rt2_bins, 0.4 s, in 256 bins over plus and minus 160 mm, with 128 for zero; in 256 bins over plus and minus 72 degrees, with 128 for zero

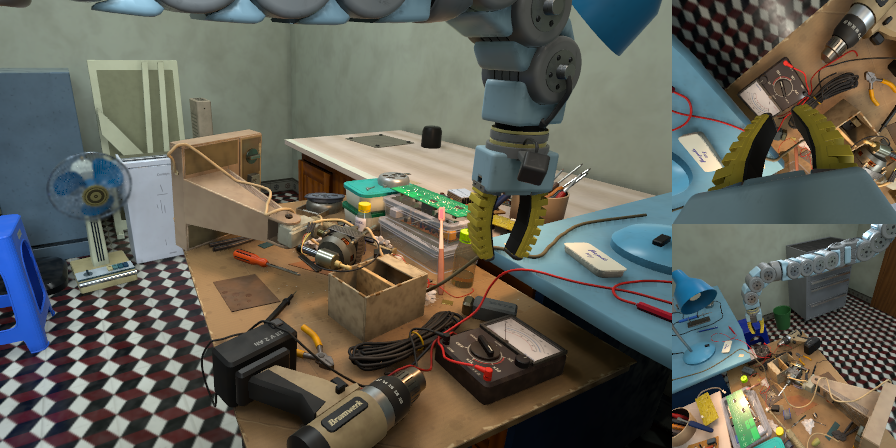R 812 -61 190, 0 0 -100, -96 29 0, 24. Base. Camera 407 -457 429, 38 85 -36, 92 -40 2

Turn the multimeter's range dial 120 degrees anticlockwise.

0 128 128 96 128 128 128 191 128 128 128
